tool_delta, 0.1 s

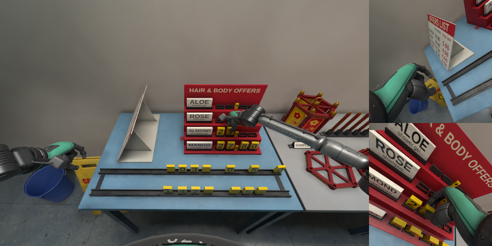R 229 553 497, 0 100 4, 1 -4 100, 7, tips 15 35 124, 24 57 126, 6 57 125, -10 43 56, -22 42 51. L -378 483 264, 0 100 0, 0 0 -100, 5, tips 15 -39 124, 21 -82 125, 6 -37 72, -10 -40 66, -22 -39 60. Base. Head 0 46. Camera 669, 0 72 70, 100 0 0

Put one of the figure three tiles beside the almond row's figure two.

R499499504501500500493t500505499i499498499m500499499r500500500l500500500 L500499500500500500499t500499499i500500500m500500500r500499499l500500500 B500500500
